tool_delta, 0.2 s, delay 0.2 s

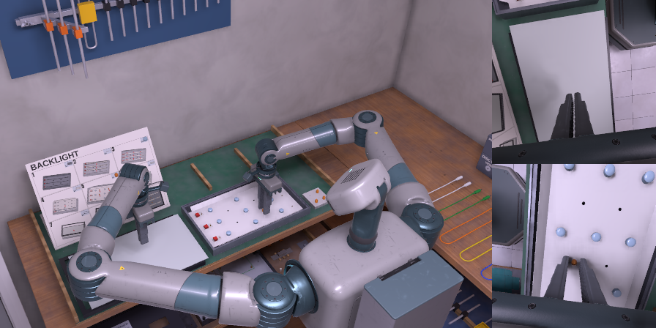R 96 1355 1383, 0 100 0, -52 0 85, 21. L -294 1266 1147, 0 100 1, 52 0 -85, 4. Base. Camera 1393, 1 64 77, 100 -2 0

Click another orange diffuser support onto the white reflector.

R468490465 L500500500500500500503 B500500500
